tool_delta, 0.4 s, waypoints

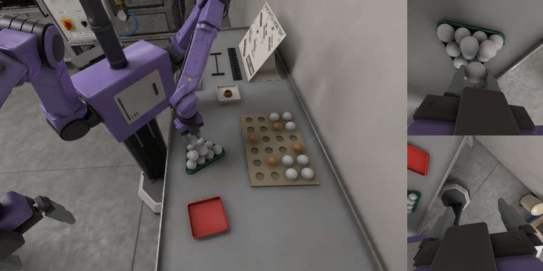R -340 399 66, 0 100 0, -67 0 -75, 94. L -89 625 460, 0 100 0, -85 0 -52, 41. Base. Camera 1623, -5 80 60, 100 7 0

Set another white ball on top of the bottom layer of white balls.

R500500500 L499501543500501500460 B500500500
